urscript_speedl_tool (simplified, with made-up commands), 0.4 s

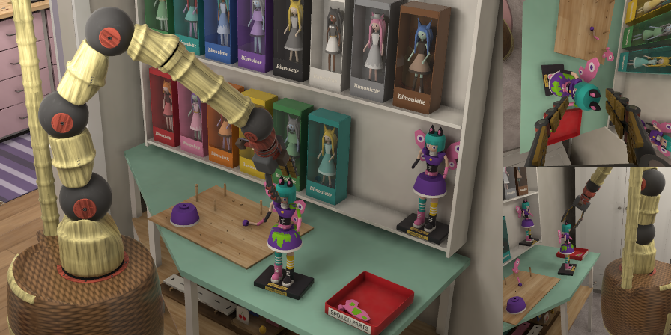R 80 944 1838, 26 84 47, 41 -54 74, 74. Base. Camera 2064, 0 44 90, 100 1 0

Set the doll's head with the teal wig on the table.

speedl(in_tool([0.000, 0.000, 0.055, 0.00, 0.00, 0.00]), a=5)
rq_move(112)
set_base([0.000, 0.000, 0.000])
